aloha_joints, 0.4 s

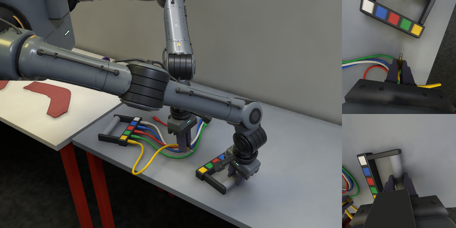R joints 76 3 -122 36 -49 32 92, 598 -77 823, -9 29 -95, 68 -68 -27, 27. L joints 89 7 -124 93 -54 -5 -37, 431 17 862, 6 -3 -100, -54 -84 0, 13. Torso joints 486. Base. Camera 496 -876 1589, -10 83 -55, 100 9 -4
[1.560, 0.115, -2.167, 1.620, -0.938, -0.094, -0.649, 0.13, 1.323, 0.046, -2.132, 0.624, -0.864, 0.560, 1.601, 0.29, 0.486, 0.000, 0.000, 0.000]

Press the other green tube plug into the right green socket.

[1.482, 0.025, -2.177, 1.433, -0.897, -0.055, -0.917, 0.00, 1.320, 0.040, -2.137, 0.613, -0.862, 0.569, 1.601, 0.00, 0.488, 0.000, 0.000, 0.000]
